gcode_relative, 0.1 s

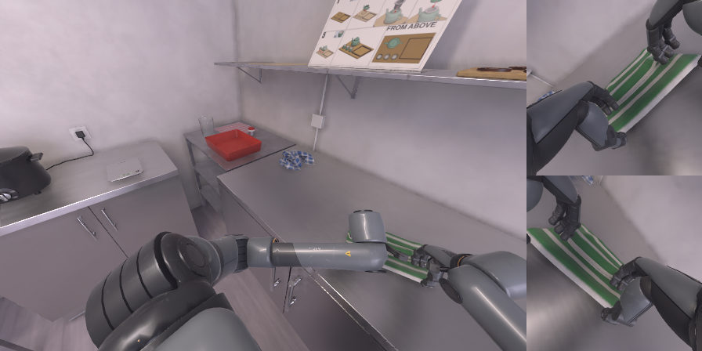R 641 -44 41, 0 -1 -100, 89 45 0, 46, tips 17 16 123, 26 78 125, 6 78 125, -15 78 121. L 586 117 40, 0 1 -100, -98 -18 -1, 46, tips 17 -16 123, 26 -78 124, 6 -78 125, -15 -79 121. Base. Head 49 34. Camera 108 66 575, 54 62 -57, 75 -66 0

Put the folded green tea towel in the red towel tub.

T1 G91 G1 X1.2 Y0.2 Z-3.5 A0.0 B0.0 C0.0 S45.5
T2 G91 G1 X1.1 Y0.5 Z-3.0 A0.0 B0.0 C0.0 S45.8
